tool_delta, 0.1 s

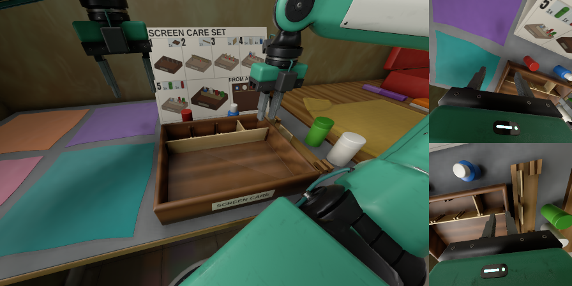R 139 189 340, -1 100 -1, 97 1 23, 22. L -185 120 337, 0 100 -1, 92 0 39, 66. Base. Head -36 40. Camera 279, 0 65 76, 100 0 0

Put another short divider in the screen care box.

R483538500499500501500 L500499500 B500500500
